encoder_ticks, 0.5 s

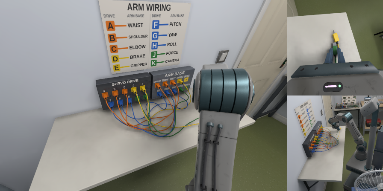R joints -13 22 -31 98 -25 64 67, 512 -219 20, -13 -54 -83, -93 -22 29, 13. Torso joints 356. Base. Head 6 36. Camera 11 160 464, 81 9 -58, 11 -99 0
1901,2298,1690,3160,1760,2775,2810,13,356,0,0,2048,2118,2453

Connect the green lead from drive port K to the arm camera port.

1898,2201,1679,3277,1766,2590,2886,12,356,0,0,2048,2117,2453
